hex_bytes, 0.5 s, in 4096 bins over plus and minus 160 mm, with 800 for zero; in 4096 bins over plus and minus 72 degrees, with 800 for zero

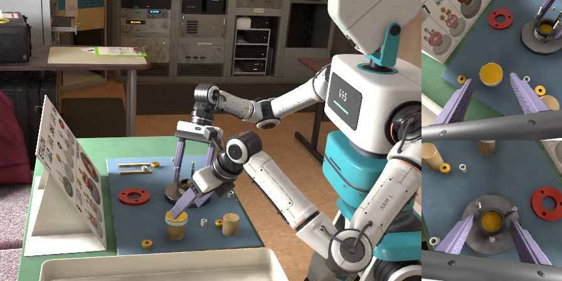R -14 705 1394, -14 88 -46, -96 0 29, 74. L -13 655 1155, -44 81 38, 65 0 76, 74. Base. Camera 766, 3 38 92, 100 -7 0

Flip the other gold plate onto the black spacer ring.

8008008008008008006B78017F79FB8008008006B6800800800
